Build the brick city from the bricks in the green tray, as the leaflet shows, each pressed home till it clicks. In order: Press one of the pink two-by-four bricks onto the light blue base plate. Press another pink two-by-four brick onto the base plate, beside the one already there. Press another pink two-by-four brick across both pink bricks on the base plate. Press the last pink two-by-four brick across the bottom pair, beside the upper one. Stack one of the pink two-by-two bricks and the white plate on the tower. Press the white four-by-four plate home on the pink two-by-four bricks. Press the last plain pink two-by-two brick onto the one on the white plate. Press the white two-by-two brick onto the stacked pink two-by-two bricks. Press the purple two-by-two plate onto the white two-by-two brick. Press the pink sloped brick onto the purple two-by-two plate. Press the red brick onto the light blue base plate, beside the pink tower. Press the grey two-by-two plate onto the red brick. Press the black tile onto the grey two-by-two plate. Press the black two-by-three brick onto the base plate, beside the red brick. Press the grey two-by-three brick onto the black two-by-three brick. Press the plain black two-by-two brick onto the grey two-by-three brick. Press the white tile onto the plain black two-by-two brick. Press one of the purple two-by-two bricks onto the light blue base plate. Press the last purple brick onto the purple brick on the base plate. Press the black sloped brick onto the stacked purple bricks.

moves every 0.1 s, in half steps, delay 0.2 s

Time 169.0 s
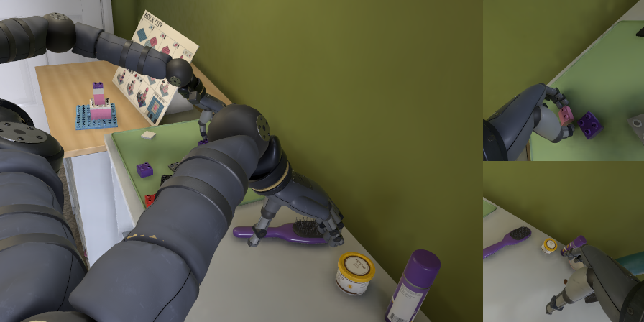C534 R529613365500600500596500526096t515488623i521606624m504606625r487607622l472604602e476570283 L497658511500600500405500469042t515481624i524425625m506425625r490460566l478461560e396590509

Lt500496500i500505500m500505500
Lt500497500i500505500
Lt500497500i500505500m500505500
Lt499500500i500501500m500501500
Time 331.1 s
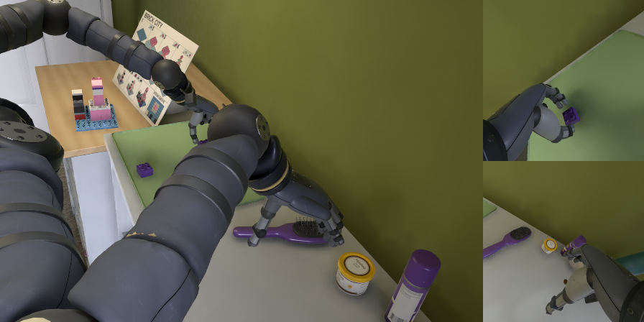C534 R529613365500600500596500526096t515488623i521606624m504606625r487607622l472604602e476569283 L490653499500600501413500451042t515482624i524425625m506425626r490460566l478461559e395580509

L500506500
hold
hold
Lt500495500i500503500m500505500
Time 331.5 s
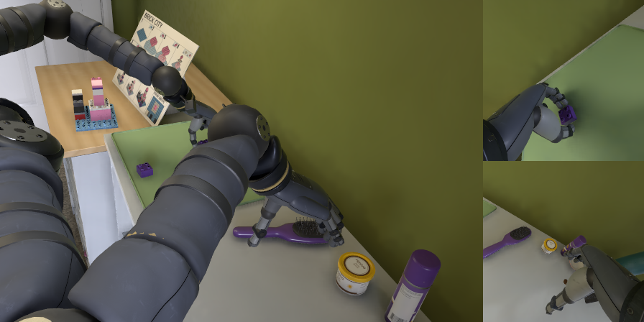C534 R529613365500600500596500526096t515488623i521606624m504606625r487607622l472604602e476569283 L490656499500600501413500451042t515482624i524425625m506425626r490460566l478461559e395581509

Li500504500
Lt500495500i500504500m500506500
Lt500496500i500504500m500506500
Lt500496500i500504500m500506500
Lt499500500i500504500m500503499
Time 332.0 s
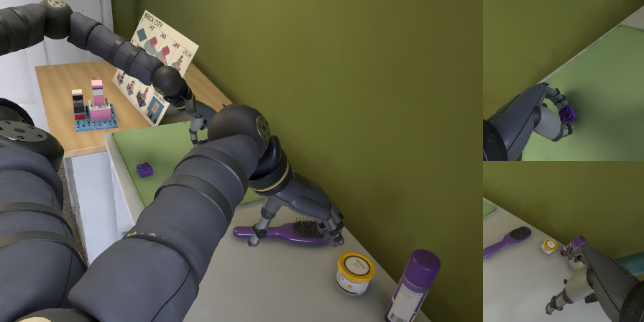C534 R529613365500600500596500526096t515488623i521606624m504606625r487607622l472604602e476569283 L490656499500600501413500451033t515477624i524428625m506430626r490460566l478461559e395581509

Lt499501500i500504500m500500499
Li500504500
Lt500499500i500499500m500501500
Lt502483496i499506498m499508497r500500498
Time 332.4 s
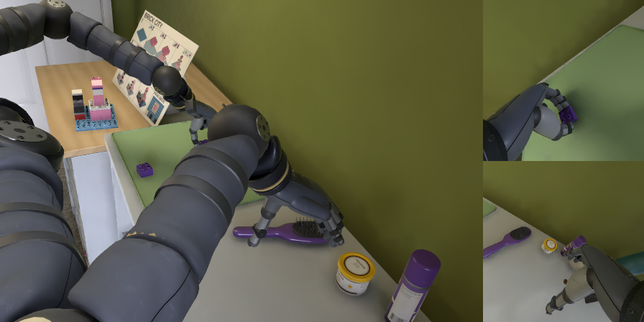C534 R529613365500600500596500526096t515488623i521606624m504606625r487607622l472604602e476569283 L490656499500600501413500451030t515478625i524432625m507433625r490460566l478461559e395581509

Lt504467489i498513495m499515494r500500497l501500497
Lt505458482i498520493m499520491
Lt504460483i498520493r500500497
Lm499520491r500500497l501500498
